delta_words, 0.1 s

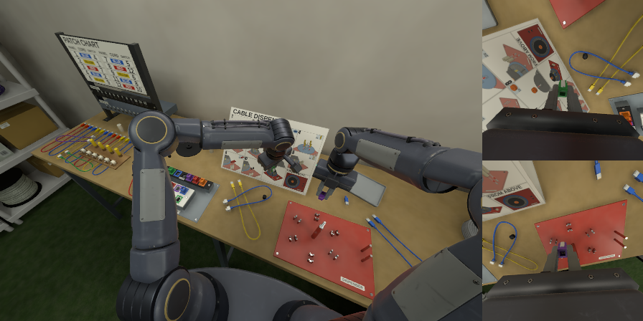R 279 524 333, -5 100 -8, 85 0 -53, 16. L 119 524 457, 6 95 31, -83 22 -51, 16. Base. Camera 691, 0 73 68, 100 0 0

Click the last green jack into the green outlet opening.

R right 0 tipaway 0 close 16 L right 0 tipaway 0 close 16 B493551523
